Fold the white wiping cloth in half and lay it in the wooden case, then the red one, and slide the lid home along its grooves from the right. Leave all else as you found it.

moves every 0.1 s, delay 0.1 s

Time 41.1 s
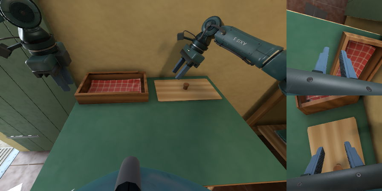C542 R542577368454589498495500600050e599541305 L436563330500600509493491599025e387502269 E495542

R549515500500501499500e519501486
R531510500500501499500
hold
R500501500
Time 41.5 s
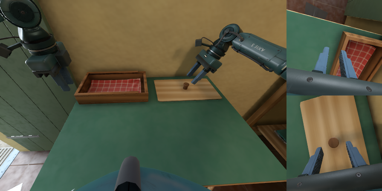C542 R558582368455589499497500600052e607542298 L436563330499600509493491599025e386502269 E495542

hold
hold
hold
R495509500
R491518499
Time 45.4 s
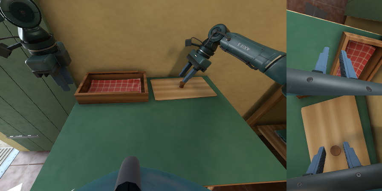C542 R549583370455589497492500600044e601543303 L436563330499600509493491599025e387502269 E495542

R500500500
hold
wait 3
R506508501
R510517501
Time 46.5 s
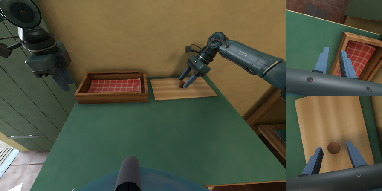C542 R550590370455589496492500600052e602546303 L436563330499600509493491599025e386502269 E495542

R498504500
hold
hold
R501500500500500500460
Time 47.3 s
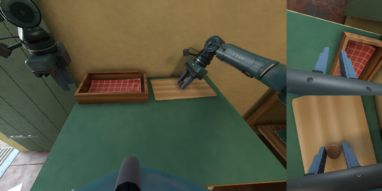C542 R549593370455589496492500600032e601547303 L436563330499600509493491599025e386502269 E495542

hold
hold
hold
R500488500500501499500
R501476500
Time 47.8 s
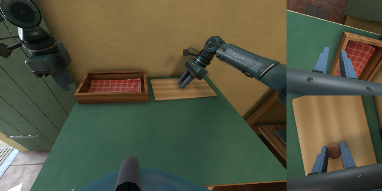C542 R549593370455589496492500600027e601547303 L436563330499600509493491599025e386502269 E495542

R500466501501502498500
R498466500500503496500
R490474498
R484486497500501498500
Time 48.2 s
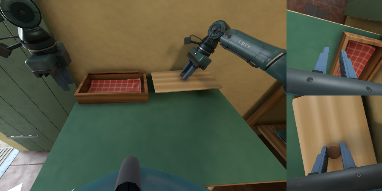C542 R548579370459591498496500600027e601542303 L436563330499600509493491599025e386502269 E495542

R487495498
hold
hold
hold
R500499500
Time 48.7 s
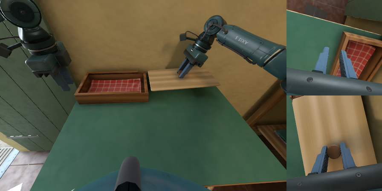C542 R544577370460591498496500600027e599540305 L436563330499600509493491599025e386502269 E495542

hold
R495501500
R490503499
R487504499
R487504499
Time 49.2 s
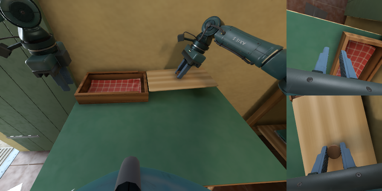C542 R541578369460591498496500600027e598540305 L436563330499600509493491599025e387502269 E495542

R487504500
R487503500
R487502500
R487502499
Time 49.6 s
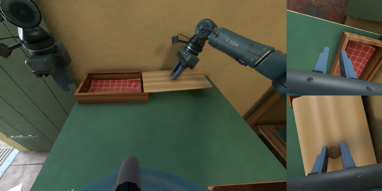C542 R536579369459591498496500600027e596541307 L436563330499600509493491599025e386502269 E495542

R487502499500501499500
R487502500500500498500
R487501500500500498500
R488501500500500498500
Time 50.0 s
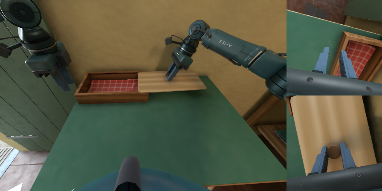C542 R530580369461592498496500600027e593541308 L436563330499600509493491599025e386502269 E495542

R493500500
R498500500
hold
hold
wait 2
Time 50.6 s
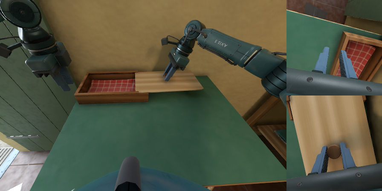C542 R528581369462593498496500600027e591541309 L436563330499600509493491599025e386502269 E495542

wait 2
R488501500
R476502499
R468503499
R467503498
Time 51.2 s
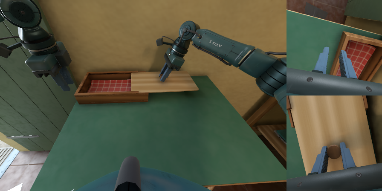C542 R521581369462593498496500600027e588541311 L436563330499600509493491599025e387502269 E495542

R460502498500501500500
R452502498
R448502498
R448503498
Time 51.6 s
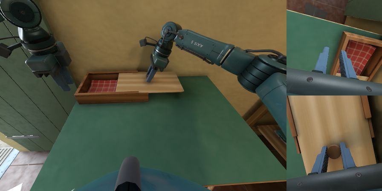C542 R504581368462593499497500600027e577541315 L436563330499600509493491599025e387502269 E495542

R448503499
R448503499
R448503499500500500500
R450503498
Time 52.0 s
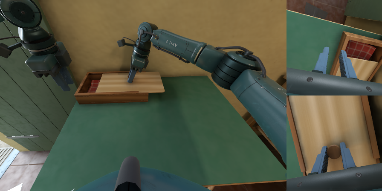C542 R482581367462593499497500600027e559540318 L436563330499600509493491599025e386502269 E495542

R461503499
R473504500
R482504500
R486504500
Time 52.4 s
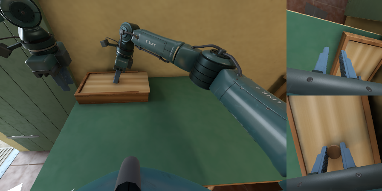C542 R467581367462593499497500600027e543539317 L436563330499600509493491599025e386502269 E495542

R492504500
hold
hold
R495504500500499500523
hold
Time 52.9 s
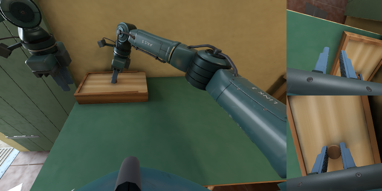C542 R466581367463593499497500600027e540538316 L436563330499600509493491599025e386502269 E495542

hold
hold
hold
hold
